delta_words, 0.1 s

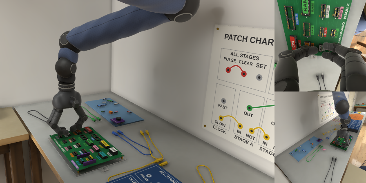R -255 476 947, 0 100 0, -81 0 -58, 11, tips 0 -18 158, 15 16 160, -15 16 159. Camera 507, 1 30 95, 100 -4 0

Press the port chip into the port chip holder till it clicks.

R right 4 up 9 away 19 ccw 5 open 3t500498501i500502501m500501501
